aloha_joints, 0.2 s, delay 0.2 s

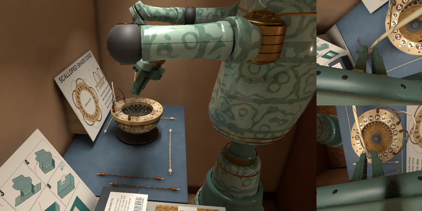R joints 84 29 -79 90 131 -104 -16, 462 -76 327, -14 29 -95, 94 34 -4, 11. L joints 92 28 -101 126 98 -119 107, 408 119 287, 45 19 -87, -44 -81 -40, 11. Torso joints 449. Base. Camera 92 882 651, 26 -85 -46, -95 -30 3
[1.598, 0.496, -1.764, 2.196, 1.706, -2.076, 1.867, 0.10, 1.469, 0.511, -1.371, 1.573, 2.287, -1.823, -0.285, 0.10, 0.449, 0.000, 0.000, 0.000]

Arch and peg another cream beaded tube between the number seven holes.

[1.383, 0.378, -1.697, 1.967, 1.240, -1.840, 1.831, 0.00, 1.250, 0.583, -1.243, 1.388, 2.311, -1.742, -0.658, 0.00, 0.449, 0.000, 0.000, 0.000]
